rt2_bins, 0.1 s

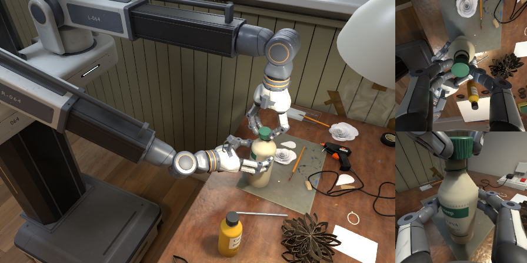R 731 139 135, 67 72 -17, 73 -68 0, 62, tips 0 -44 145, 12 35 147, -12 34 146. L 730 137 221, -1 0 -100, 96 -28 -1, 23, tips 0 20 144, 12 -20 145, -12 -19 146. Camera 830 -484 750, -33 67 -66, 90 44 0

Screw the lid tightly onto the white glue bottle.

0 128 128 128 128 128 128 161 128 128 128 128 128 128 128 128 128 128 128 130 128 128 128 238 128 128 128 128 128 128 128 128 128
